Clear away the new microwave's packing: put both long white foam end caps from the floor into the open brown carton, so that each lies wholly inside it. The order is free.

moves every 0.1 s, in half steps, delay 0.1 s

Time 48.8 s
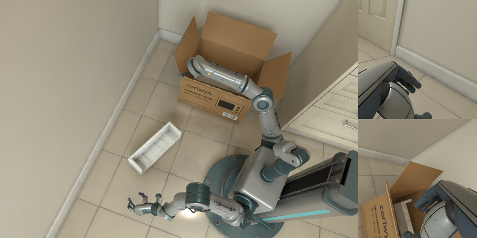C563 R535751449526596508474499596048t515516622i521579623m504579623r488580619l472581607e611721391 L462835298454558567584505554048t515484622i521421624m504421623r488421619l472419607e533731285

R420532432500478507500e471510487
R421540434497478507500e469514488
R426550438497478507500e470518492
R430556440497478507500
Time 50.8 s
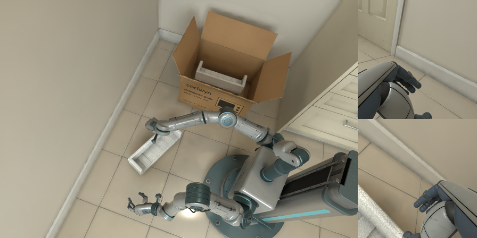C563 R481837398514599508421506560048t515516622i521579623m504579623r488580619l472581607e578760386 L462835298454558567584505554048t515484622i521421624m504421623r488421619l472419607e533731285

R493548490
R497532495500498500500
R499516498500498500500
R499506498
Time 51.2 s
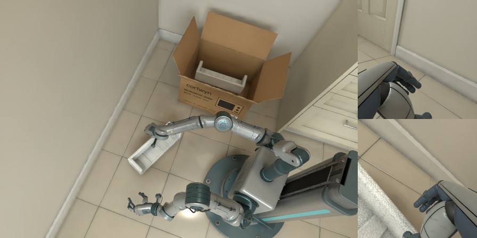C563 R480848396514599508419507558048t515516622i521579623m504579623r488580619l472581607e575768385 L462835298454558567584505554048t515484622i521421624m504421623r488421619l472419607e533731285

hold
hold
R500512500t500505500m500494500r500495500l500495501
R499526498
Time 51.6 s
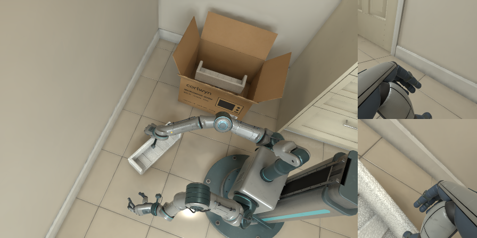C563 R480849396514599507418507557047t515516622i521579623m504579623r488579619l472581607e575768385 L462835298454558567584505554048t515484622i521421624m504421623r488421619l472419607e533731285

R500540497t500505500m500494500r500495500l500495501
R500546497t500504500m500494500r500495500l501494500
R499546498t500504500m500494500r500495500l501494500
R498542497t500504500m500494500r500495500l500494500
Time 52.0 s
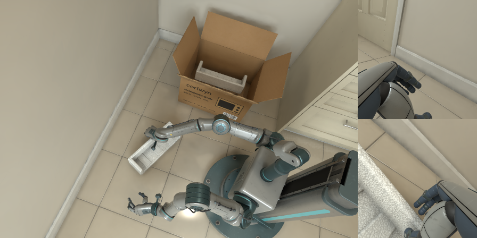C563 R480859396514599507419507557036t515523622i521579623m504569623r488571619l473572608e574776383 L462835298454558567584505554048t515484622i521421624m504421623r488421619l472419607e533731285

R499532498t500504500i500505500m500494500r500495500l500493500
R499524498t500505500m500494500r500495500l500494500
Rt500505500i500505500m500494500r500495500l500494500
R500504500t500505500i500504500m500494500r500495500
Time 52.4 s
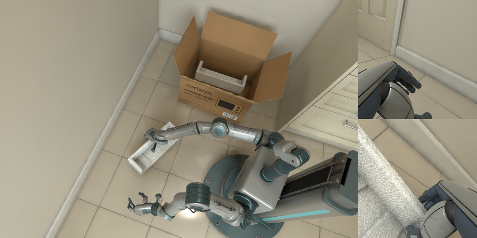C563 R479864395514599507418507557030t515527622i521583623m504563623r488566619l473565608e574780382 L462835298454558567584505554048t515484622i521421624m504421623r488421619l472419607e533731285

Rt500505500i500504500m500494500r500495500l500496500
Rt500501499m500499499r500503500l500504500
Rt500509497i500497500m500498498r500507500l500508500
Rt501516494i500492501m500495497l500508500
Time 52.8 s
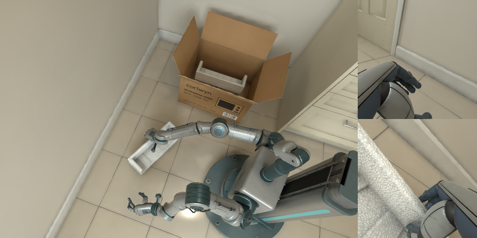C563 R479864395514599508418507557029t515529622i521588623m504560624r488564619l472564608e574781381 L462835298454558567584505554048t515484622i521421624m504421623r488421619l472419607e533731285

Rt502519493i500491501m500493497r500503500
Rt501515494m501491496
Rt499511496i500496500m501488496r500499500
Ri500497500m501487495
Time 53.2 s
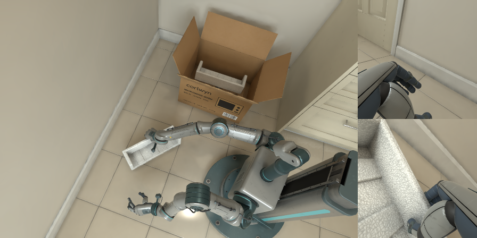C563 R479864395514599508418507557018t518537620i521578624m504562624r488569619l472570608e574781381 L462835298454558567584505554048t515484622i521421624m504421623r488421619l472419607e533731285

Rt497510496
Rt497515496i500494499m501483495r500494500l500493500
Rt497516495i500494498m501482494
hold
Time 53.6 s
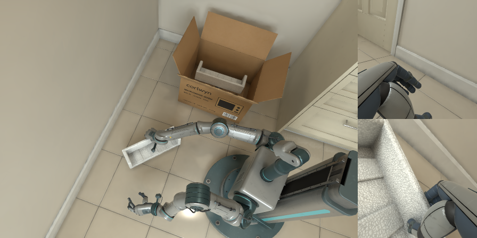C563 R479864395514599508418507557014t517537621i521573623m503560625r488565619l472566608e574781381 L462835298454558567584505554048t515484622i521421624m504421623r488421619l472419607e533731285

hold
Rt498517493i500499500m504483492r500499500
hold
hold
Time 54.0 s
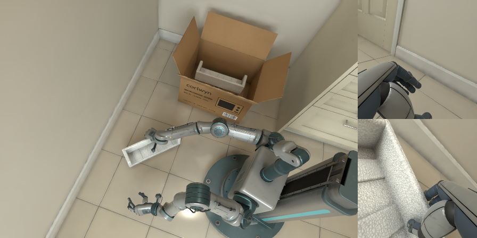C563 R479864395514599508418507557012t516537622i521571622m502559625r487562619l472563608e574781382 L462835298454558567584505554048t515484622i521421624m504421623r488421619l472419607e533731285

R502484499
R503466500t497516494m503482492
R505442504500502500500
R513428505502504499500
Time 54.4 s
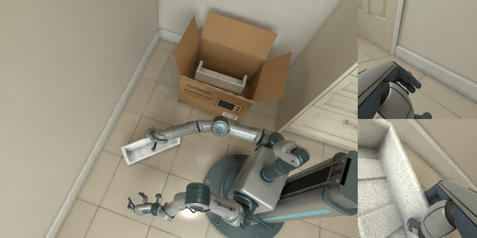C563 R480857395514599507419507558011t518538622i521571622m506559626r487561619l472563608e574774384 L462835298454558567584505554048t515484622i521421624m504421623r488421619l472419607e533731285

R523412508504508499500t494514494m499485493
R533408508504510499500e523408511
R537412510504512499500m499482491
R538420512505514497500t496513494i500499500m501481491
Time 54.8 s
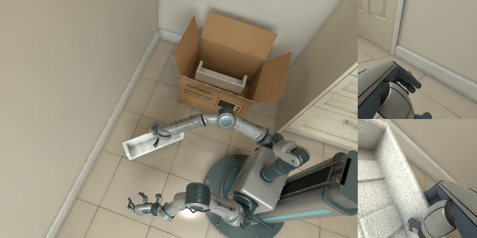C563 R485840397514599510422505563010t516539621i521570622m503559625r487561619l472563608e578760386 L462835298454558567584505554048t515484622i521421624m504421623r488421619l472419607e533731285

R535436512505514497500
R531446510503512498500m505482491
R525462507503508498500
R515474504502506499500
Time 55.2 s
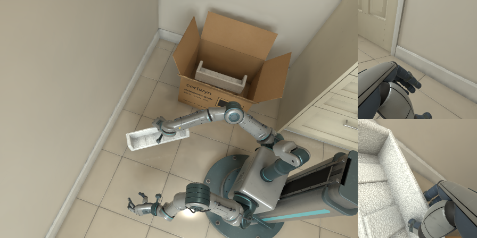C563 R493827399516598511428504570010t516538621i520571622m500556624r487561619l472563608e583746387 L462835298454558567584505554048t515484622i521421624m504421623r488421619l472419607e533731285

R508488501
hold
Rt496514495i500498500
hold
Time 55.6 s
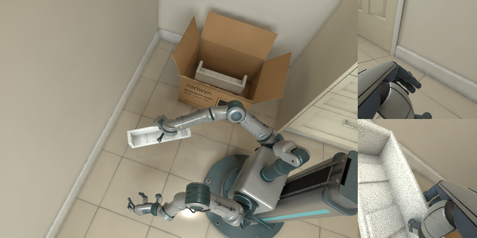C563 R494824400517598511430504571010t516538621i520571622m500555624r487561619l472563608e585744387 L462835298454558567584505554048t515484622i521421624m504421623r488421619l472419607e533731285

R500500500
R500492500t495514494e499490496 L500492500e501492509
R500476500e499476496 L500476500e501478509
R500460500e500462497 L500462500e502462503
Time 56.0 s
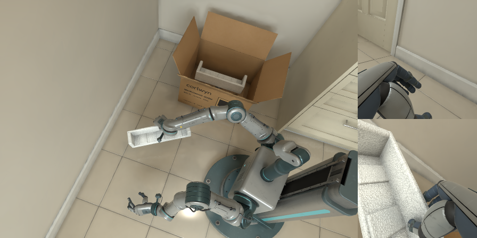C563 R494823400517598511430504571010t515538622i520570623m500555624r487561619l472563608e585743387 L462833298454558567584505554048t515484622i521421624m504421623r488421619l472419607e533730286

R500450500e502456499 L500452500e506452498
R500452500e501458502 L500452500e506454498
R500456500e501460502 L500454500e504456499
R500462500e500462500 L501460502e500460500
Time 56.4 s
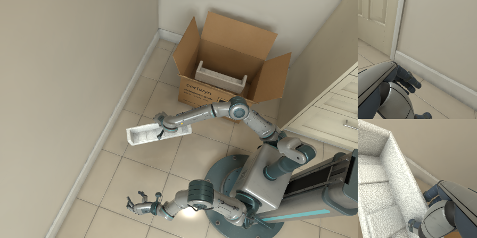C563 R494813400517598511430504571010t515538622i520570623m500555624r487561619l472563608e585734386 L462823298454558567584505554048t515484622i521421624m504421623r488421619l472419607e535721286

R500462500e500460500 L501462502e500460500
R500462500e500460500 L500462500e498462501
R500462500e500462500 L500464500e498462501
R500464500e500462500 L500464500e497464500
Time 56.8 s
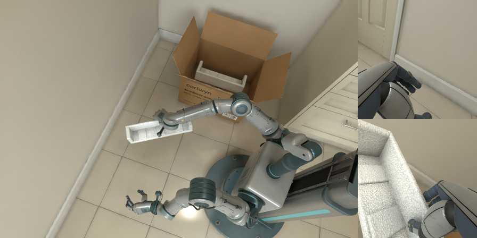C563 R494804400517598511430504571009t515538622i520570623m500555624r487561619l472563608e585725386 L462814298454558567584505554048t515484622i521421624m504421623r488421619l472419607e535712286

R500474500e497466500 L500474500e491470501
R500488500e497480500 L500488500e492484503
Re498496501
hold
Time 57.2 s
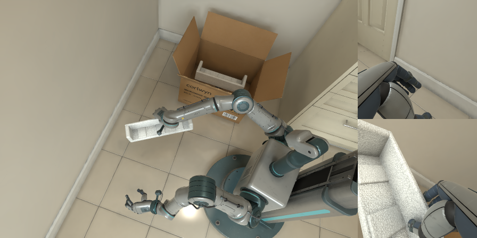C563 R494800400517598511430504571009t515538622i520570623m500555624r487561619l472563608e585719387 L462810298454558567584505554048t515484622i521421624m504421623r488421619l472419607e533706287

hold
hold
R508482504500502500500
R515464511498506501500
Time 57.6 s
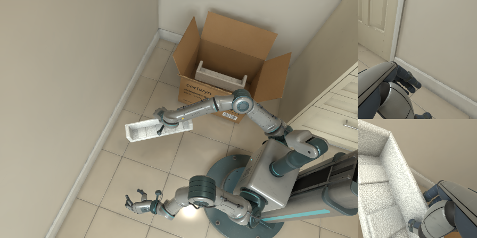C563 R495799400517598511430504571009t515538622i520570623m500555624r487561619l472563608e585719387 L462810298454558567584505554048t515484622i521421624m504421623r488421619l472419607e533706286

R524446517496510501500 L500498500
R533432523494512499500
R541416530494514499500
R546410533496516501500
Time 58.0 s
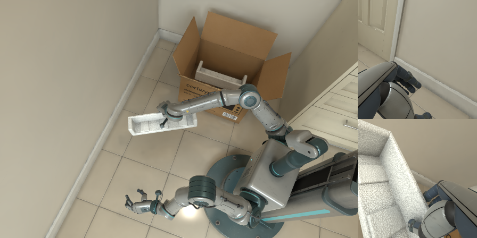C563 R502784405517598507437506577009t515538622i520570623m500555624r487561619l472563608e594709390 L462810298454558567584505554048t515484622i521421624m504421623r488421619l472419607e533706286

R548408537494516502500
R549410541493516500500
R551412544493516500500
R553414546494516502500
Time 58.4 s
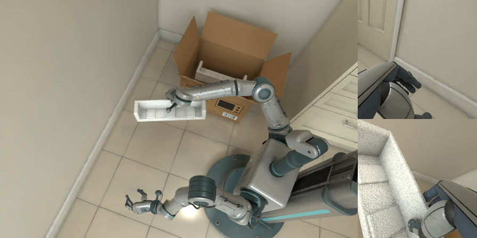C563 R512767412516599501445509583009t515538622i520570623m500555624r487561619l472563608e603702393 L462810298454558567584505554048t515484622i521421624m504421623r488421619l472419607e533706286

R552418549495516503500i499498499m505485492e552470507
R554420552493516505500e551474506
R557424555492516503500
R557428560494516502500t494514494i501501501m502485493
